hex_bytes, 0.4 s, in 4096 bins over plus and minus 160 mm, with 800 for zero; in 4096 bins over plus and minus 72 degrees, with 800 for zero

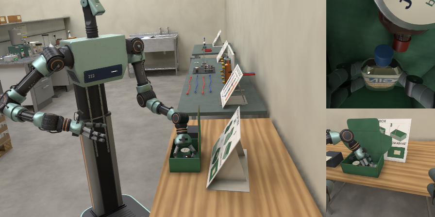R -323 537 1305, 94 33 13, 14 1 -99, 126, tips 0 -75 146, 12 74 147, -12 74 147. L 59 794 1429, 4 88 -48, 100 0 7, 42, tips 0 31 145, 12 -28 146, -12 -29 146. Base. Camera 1599, -2 32 95, 100 7 0

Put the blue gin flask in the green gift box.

80080080080080080000080080080080080080080080080080080080080080080092F80086E80480078E800800793802800800800
